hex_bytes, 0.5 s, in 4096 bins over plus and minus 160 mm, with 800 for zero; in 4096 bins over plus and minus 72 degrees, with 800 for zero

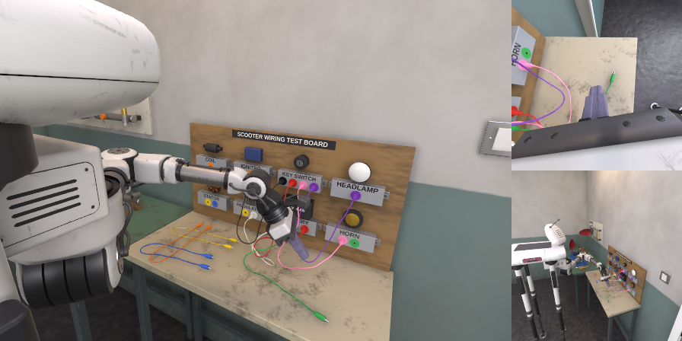R 137 407 585, 57 81 -11, -19 0 -98, 0. Base. Camera 563, 1 30 95, 100 -3 0

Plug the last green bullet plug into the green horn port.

79B983BAC6487FCA67FFB800800800
